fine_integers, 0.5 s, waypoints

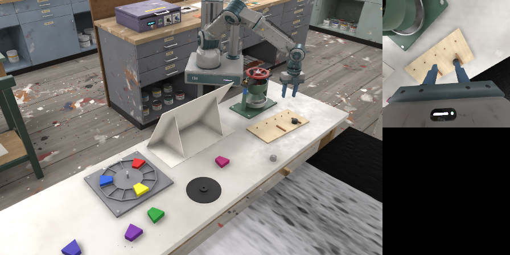R 422 449 153, 1 -1 -100, -25 97 -1, 44. Base. Camera 1891 158 952, -81 -12 -58, -14 99 0
42244,44936,15348,-4001,31119,-187,4362,0,0,0

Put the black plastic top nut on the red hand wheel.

45894,49949,6350,-4590,30949,-172,4362,0,0,3
